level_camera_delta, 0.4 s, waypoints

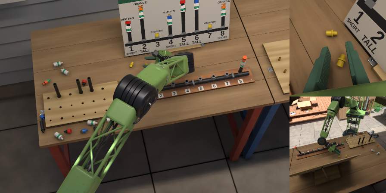R -22 1688 1160, -75 54 39, 21 -37 91, 30. Base. Camera 1736, -1 87 50, 100 1 0

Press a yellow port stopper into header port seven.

R509500508478538524500 B500500500
